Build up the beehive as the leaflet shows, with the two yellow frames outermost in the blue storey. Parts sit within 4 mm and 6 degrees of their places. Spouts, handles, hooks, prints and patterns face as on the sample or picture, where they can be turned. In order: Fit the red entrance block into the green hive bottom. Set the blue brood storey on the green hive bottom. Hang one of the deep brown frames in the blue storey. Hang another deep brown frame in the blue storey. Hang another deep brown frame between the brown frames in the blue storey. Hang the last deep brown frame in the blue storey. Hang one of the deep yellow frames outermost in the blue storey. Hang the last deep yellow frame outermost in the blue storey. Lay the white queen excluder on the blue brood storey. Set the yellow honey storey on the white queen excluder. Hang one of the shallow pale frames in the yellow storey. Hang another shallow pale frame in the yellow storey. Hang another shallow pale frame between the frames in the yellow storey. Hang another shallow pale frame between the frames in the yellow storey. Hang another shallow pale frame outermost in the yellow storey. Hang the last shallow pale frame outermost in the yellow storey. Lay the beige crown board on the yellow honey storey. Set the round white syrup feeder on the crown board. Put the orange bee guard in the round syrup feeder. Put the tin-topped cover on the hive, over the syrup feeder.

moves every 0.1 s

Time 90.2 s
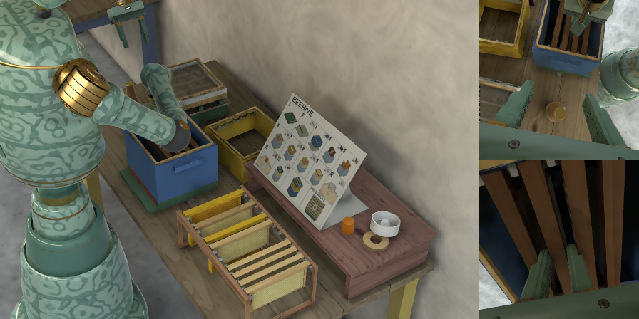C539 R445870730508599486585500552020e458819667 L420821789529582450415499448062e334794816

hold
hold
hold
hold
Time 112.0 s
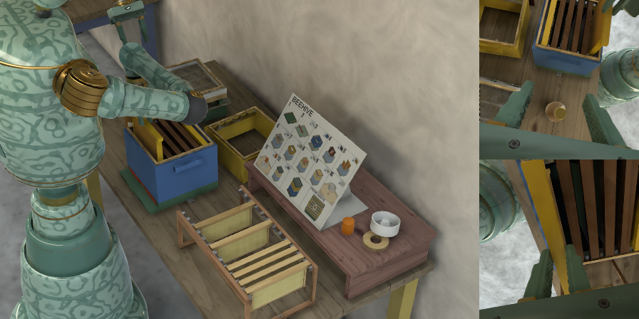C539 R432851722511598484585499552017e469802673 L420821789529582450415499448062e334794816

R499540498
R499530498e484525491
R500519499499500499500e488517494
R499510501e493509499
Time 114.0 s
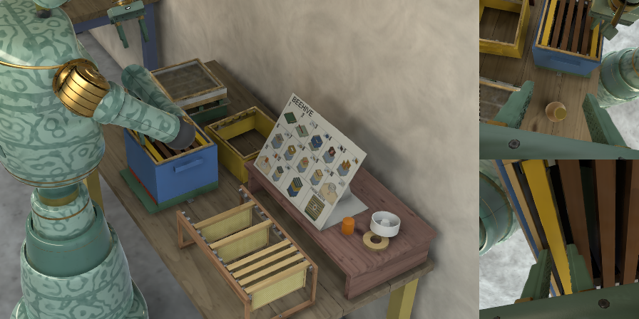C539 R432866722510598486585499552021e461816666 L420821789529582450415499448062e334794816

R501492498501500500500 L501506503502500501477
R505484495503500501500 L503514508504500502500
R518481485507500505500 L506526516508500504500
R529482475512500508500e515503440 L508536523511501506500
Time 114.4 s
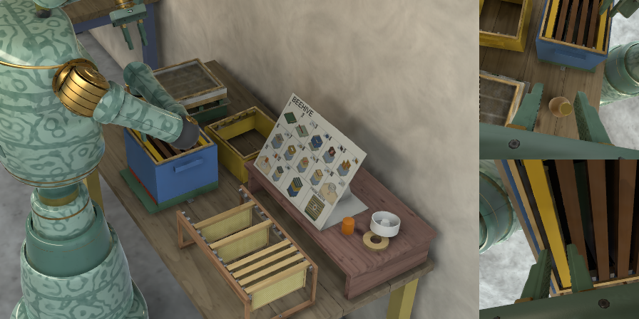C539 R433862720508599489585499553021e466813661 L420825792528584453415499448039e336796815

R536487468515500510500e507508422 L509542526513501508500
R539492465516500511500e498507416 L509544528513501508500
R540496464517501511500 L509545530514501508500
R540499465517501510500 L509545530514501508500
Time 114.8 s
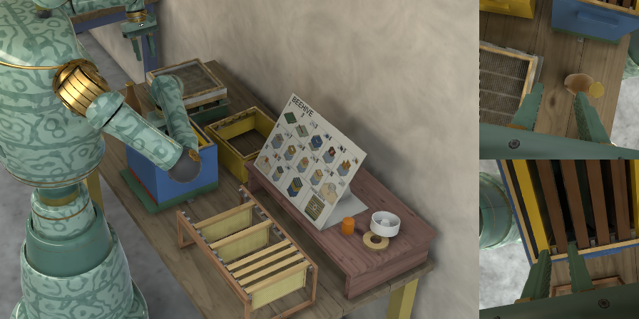C539 R450857705492599513585500552021e466815627 L425845804516594470414499450039e345802813

R541499465517500510500 L510544530515501507500
R540499465517500510500 L510544530515501507500
R540498465517500510500 L509543529514501507500
R540498465517500509500 L509539527513501507500
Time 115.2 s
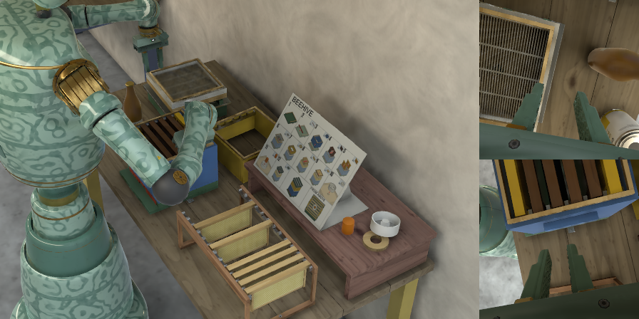C539 R467857691477590536585501552021e460807601 L429863817505599489413499451039e355808809

R541498465518500509500e486483468 L507529521511500505500
R541498465518500510500e488489479 L504519513507500503500
R539499465517500510500e492496489 L501509506504500501500
R536501468516500509500 L500503502
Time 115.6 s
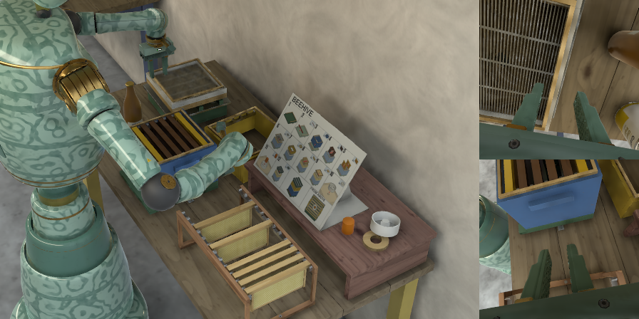C539 R484856676465574557585500552021e456802591 L430872823499600499412499452039e361811806

R526505477512500506500
R515507487507500504500
R506506494
hold
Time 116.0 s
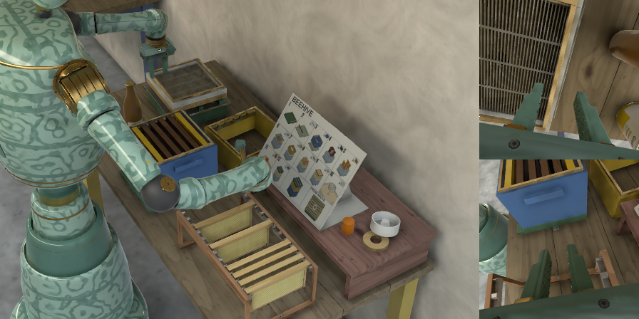C539 R492858669461564566586500552021e456805593 L431873823499600500412499452039e361811806

hold
L500499500
hold
hold
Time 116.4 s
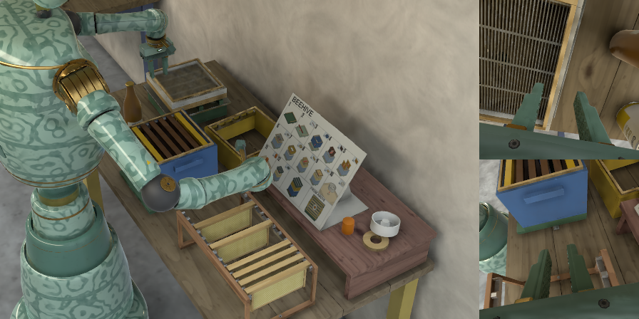C539 R492858669461565565585500552021e456805593 L431873823499600500412499452039e361811806

L500508500
L500517500
L500525500
L501528499
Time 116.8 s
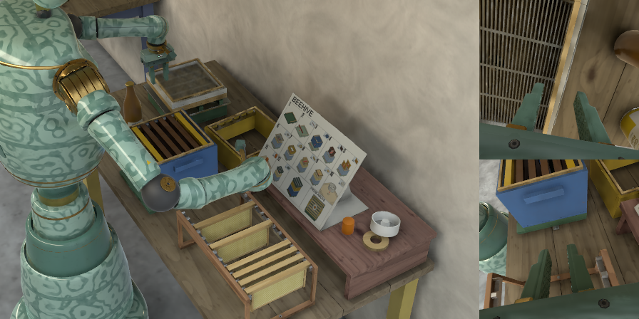C539 R492858669461565565585500552021e456805593 L431880823499600499413499452039e362813804

L500525499
L500518500
L500509500
L500503500
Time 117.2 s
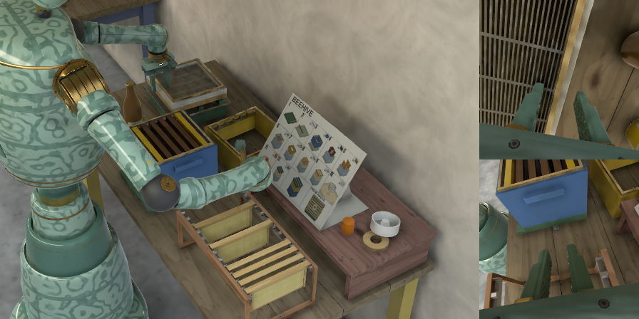C539 R492858669461565565585500552021e456805593 L431887823499600499412499452039e364815801

hold
L499499500500500499461
hold
L500500500500500500500
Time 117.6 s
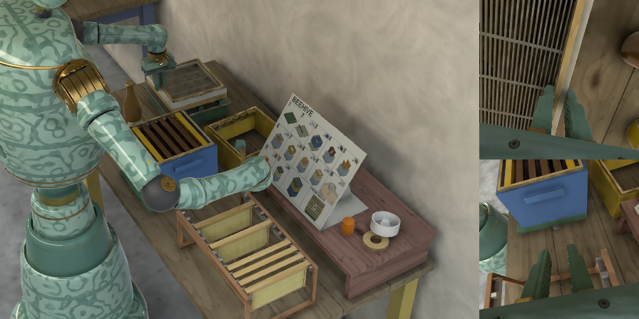C539 R492858669461565565585500552021e456805593 L431887823500600500412500452014e364815801

hold
L500500500
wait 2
L500491500
L500480498
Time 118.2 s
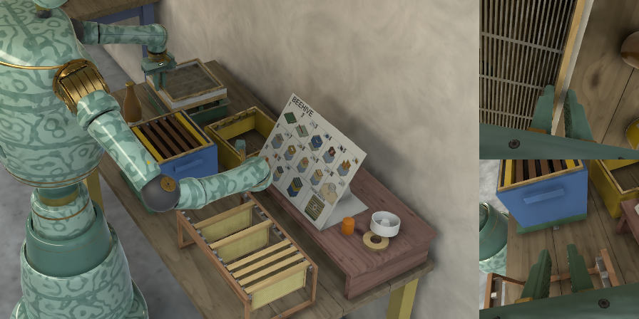C539 R492858669461565565585500552021e456805593 L431886823499600499412499452014e364815801

L500465492
L499454483
L499452471
L498457461
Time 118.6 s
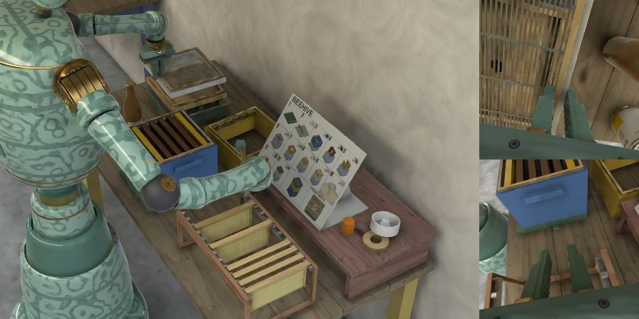C539 R492858669461565565585500552021e456805593 L431870816499600500413499451014e359811806

L497463454
L497467451499500500500e499496503
L498470449499499499500
L498473447
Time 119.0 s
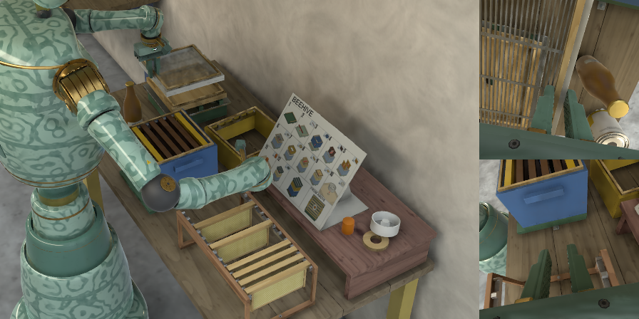C539 R492858669461565565585500552021e456805593 L430858799499600500413499451014e359809808

L497476445
L497480444500500500500
L497484443
L497488442
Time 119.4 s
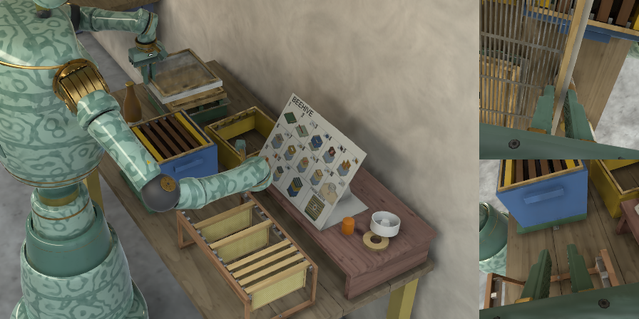C539 R492858669461565565585500552021e456805593 L428848774499600500414499449014e366806808

L497493441499500499500e528503487
L497496440e530506482
L497498440e532505479
L497500441500500499500e534504476
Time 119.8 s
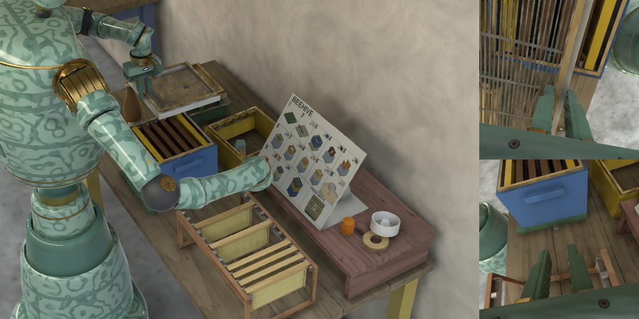C539 R492858669461565565585500552021e456804593 L427847749499600500414499449014e379807801

L497503442500499499500e533506472
L496507443e530509468
L497515448
L497522455
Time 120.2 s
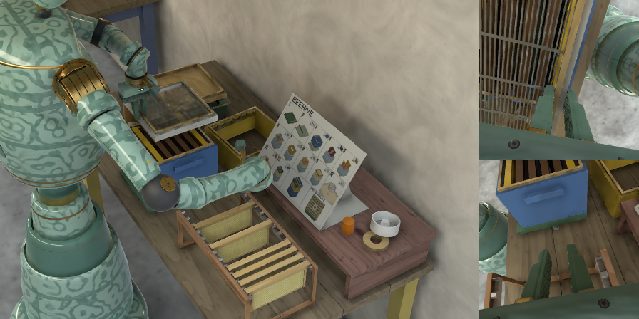C539 R492858669461565565585500552021e456804593 L426850726499600500415499448014e392810788

L498523471
L499520488
L499512498
hold
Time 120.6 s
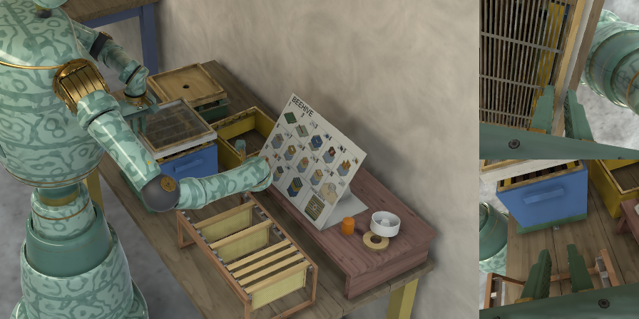C539 R492858669461565565585500552021e456804593 L425859718499600499414499448014e391817781

hold
hold
L502503501501499500500
L503507501502499501500e499505494
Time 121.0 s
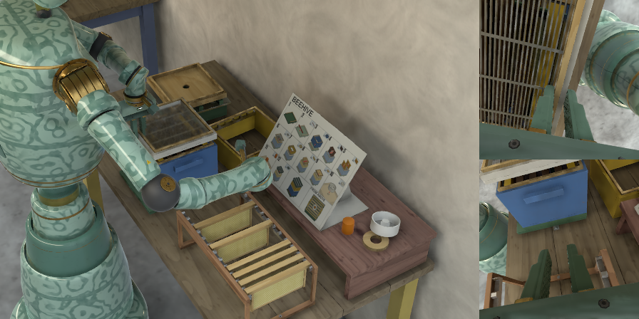C539 R492858669461565565585500552021e456804593 L426859718498600499415498448014e391817781

L502509501502499501500
L500508500
L498506501
L497504501
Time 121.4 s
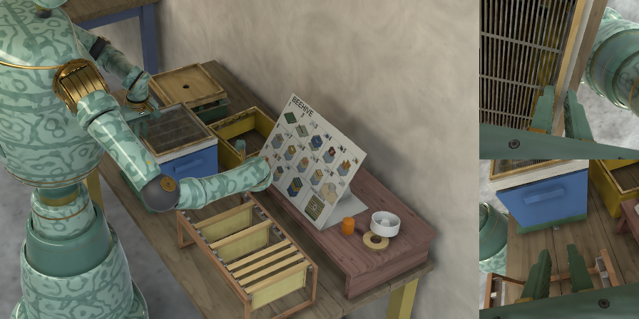C539 R492858669461565565585500552021e456804593 L426863718497600501415497447014e390819779

L498504501500500498500
L499505500500500497500
L499506500500500497500
L500505500
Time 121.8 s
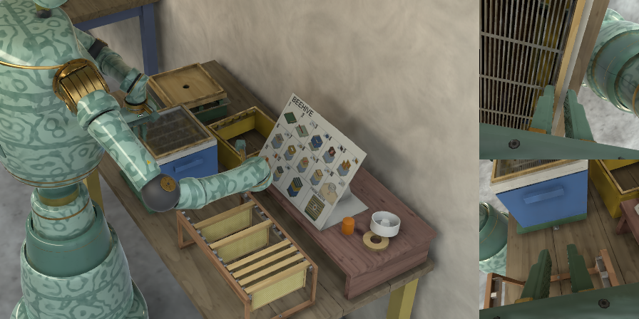C539 R492858669461565565585500552021e456804593 L425866719499600500415499447014e387821779

L500502500500500498500
hold
hold
L500501500500500500523
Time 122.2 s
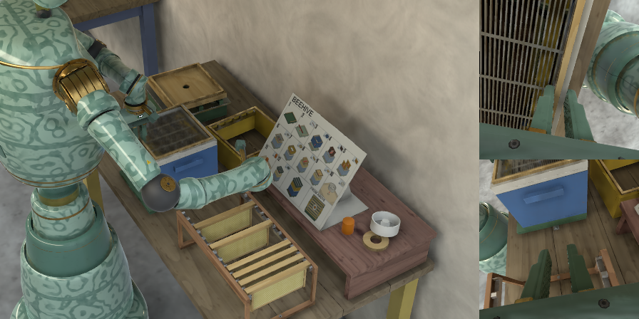C539 R492858669461565565585500552021e456804593 L425866719500600500415500447014e386822779

hold
hold
hold
R499499501500500500518 L500498500500500500528
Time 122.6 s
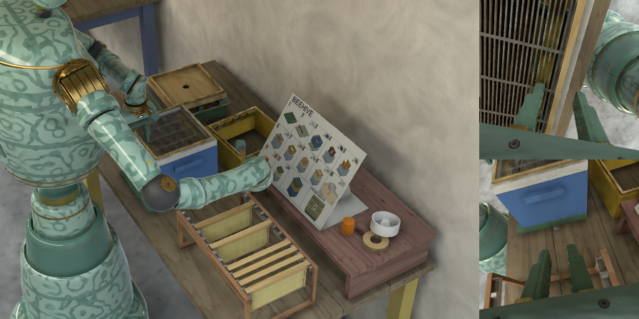C539 R492858669461565565585500552021e456804593 L425867719500600500415500447037e386822778

R500499507498500498500 L500491501
R502499516495500497500 L502482503500502500500
R503499530491499495500 L510473511502507501500
R504498542488499492500 L519469520503512501500e520475511
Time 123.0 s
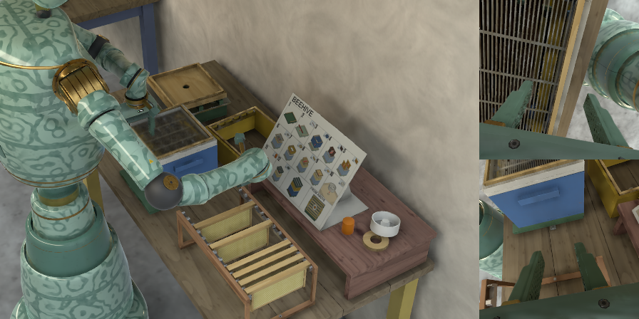C539 R493858675463570561585500552039e458805597 L427860720499600501413500451065e390817781

R505497549486498490500 L526474527504515502500e517477510
R506497551485498490500 L529482531505517502500e512483507
R506496551484499490500 L531489533505519502500e509488504
R506496550484499490500 L531493532505519501500e506493501
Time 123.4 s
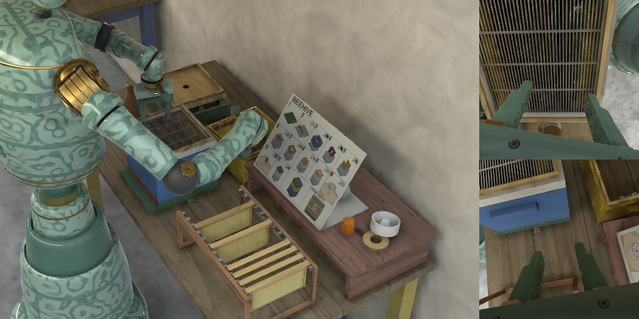C539 R495857696473586543584500554039e467808614 L439852733497600507404499474065e396810784

R506496550485499490500 L530496532506518501500e505494500
R506496550485499489500 L531498532506518500500e506491502
R506495550485498489500 L532499532506519499500
R506495550485498489500 L532499532506519499500
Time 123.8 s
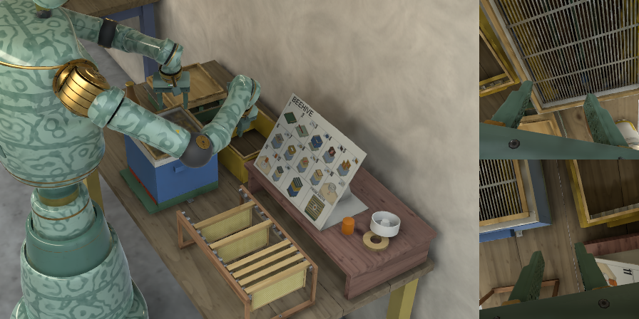C539 R498856717485596522583500556039e475806640 L452851746499599515400499500065e398807784

R505495549485499490500 L532499532506519499500
R505495546486499490500 L532500531506519498500
R504496535490499492500 L532500531506519497500
R502497522494499495500 L532499531505518497500
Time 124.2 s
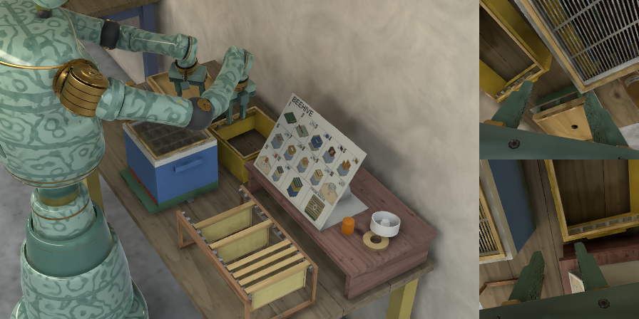C539 R500854736498600503582500557039e473798667 L465851759505597522404499527065e400807782

R501499509 L533498531505518497500e504497497
R500499503499500499500 L534499531506519497500e505496496
L533500530506519496500
L533500531505519495500
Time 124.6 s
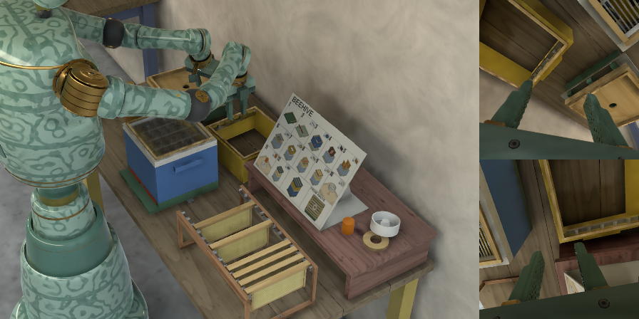C539 R501853739501600500582500558039e472797672 L479851772515595526415499552065e403804781

L533500531505519495500
L534501531505519495500
L534502529504518495500
L531504526503517495500
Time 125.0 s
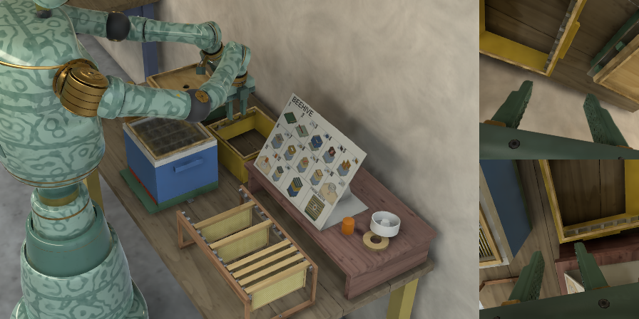C539 R501854739500600500582500558039e472797672 L493852785527593526431499573065e407798781

L523506520503513496500
L514507512502509497500
L507504506
L502501501501501498500
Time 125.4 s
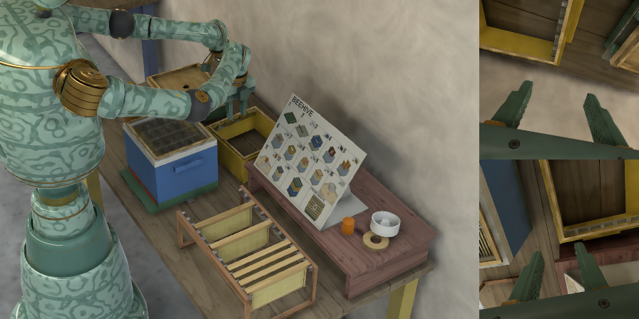C539 R501854739500600500582500558039e472797672 L500854791533591524442500582065e410795778

hold
hold
R499500500 L500500500
R500505500e500507500 L500505500e501506499
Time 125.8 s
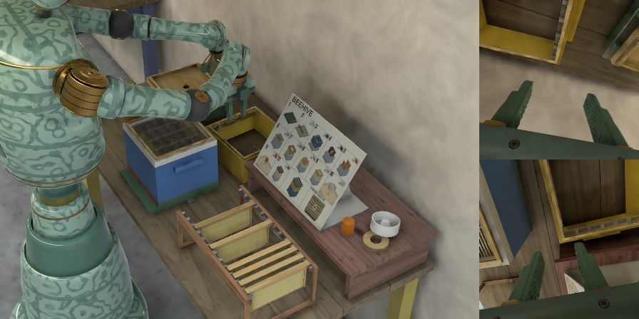C539 R501854739500600500582500558039e472797672 L500854791534591524442500581065e409795778

R500513500e500517500 L500513500e501517500
R500521500e502526499 L500521500499500501500e500527501
R500526500500500501500e503529499 L500526500e500532502
R500527500e504529499 L500527500e500533503
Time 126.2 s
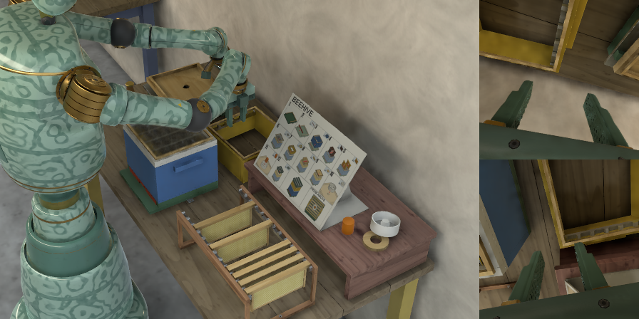C539 R501862739500600500582500558039e472806672 L500863791533591523442500582065e409805778

R499526499e504528498 L500526500e499532504
R499522499e505527497 L499522499e499530506
R500520500e506525497 L499520500e499529506
R500518500e507524498 L500519500e500528506
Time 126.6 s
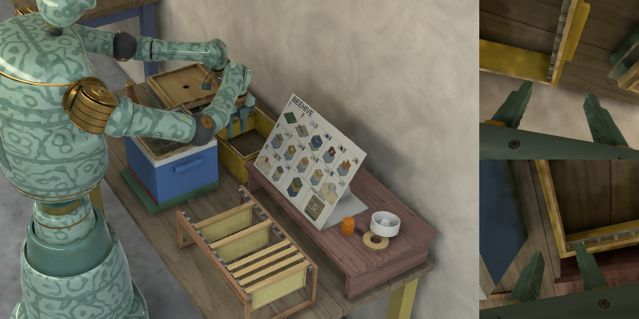C539 R501872738500600500582500558039e475818671 L500873791533591524442500581065e409818781

R499519500e508524497 L500520500e500529506
R499517500e509523496 L500516500e499529507
R500510500e510517496 L500509500501500499500e499525507
R500502500500500499500
